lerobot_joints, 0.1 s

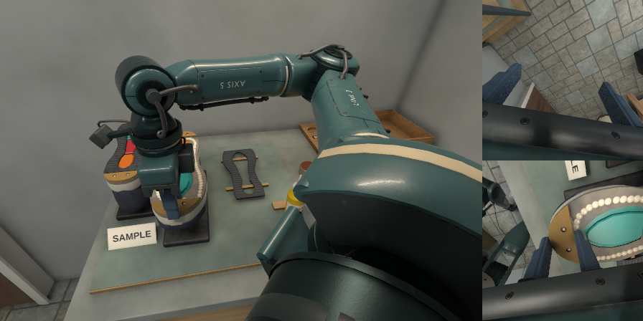R joints 103 66 -91 130 -78 95 22, 336 -242 160, 0 1 -100, 67 -74 -1, 33. L joints -35 135 47 93 126 -90 34, 451 284 292, 0 0 -100, 0 100 0, 110. Torso joints 379. Base. Head -56 37. Camera 78 -72 471, 45 -66 -60, -83 -56 0
{"right_j1.pos": 103.5, "right_j2.pos": 66.0, "right_j3.pos": -90.9, "right_j4.pos": 130.0, "right_j5.pos": -78.1, "right_j6.pos": 94.9, "right_j7.pos": 22.3, "right_grip.pos": 30, "left_j1.pos": -34.6, "left_j2.pos": 135.3, "left_j3.pos": 47.1, "left_j4.pos": 92.9, "left_j5.pos": 125.9, "left_j6.pos": -90.4, "left_j7.pos": 33.8, "left_grip.pos": 100, "t1.pos": 378.7, "forward.pos": 0.0, "left.pos": 0.0, "turn_left.pos": 0.0, "pan.pos": -55.8, "tilt.pos": 37.1}

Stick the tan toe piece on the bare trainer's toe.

{"right_j1.pos": 103.4, "right_j2.pos": 66.0, "right_j3.pos": -90.9, "right_j4.pos": 130.0, "right_j5.pos": -78.1, "right_j6.pos": 94.9, "right_j7.pos": 22.3, "right_grip.pos": 39, "left_j1.pos": -34.6, "left_j2.pos": 135.3, "left_j3.pos": 47.1, "left_j4.pos": 92.9, "left_j5.pos": 125.9, "left_j6.pos": -90.4, "left_j7.pos": 33.8, "left_grip.pos": 100, "t1.pos": 378.7, "forward.pos": 0.1, "left.pos": 0.1, "turn_left.pos": 0.0, "pan.pos": -55.7, "tilt.pos": 37.1}
